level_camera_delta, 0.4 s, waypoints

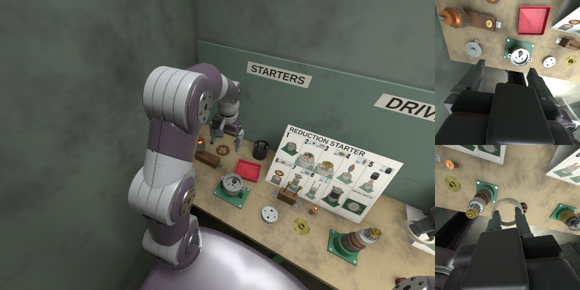R 593 549 149, 1 100 1, 100 -1 -8, 33. L 31 513 460, 0 100 0, 88 0 -48, 94. Base. Camera 794, 0 75 66, 100 0 0

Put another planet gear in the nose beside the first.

R500500500500500500540 L501500500500500500500 B500503500
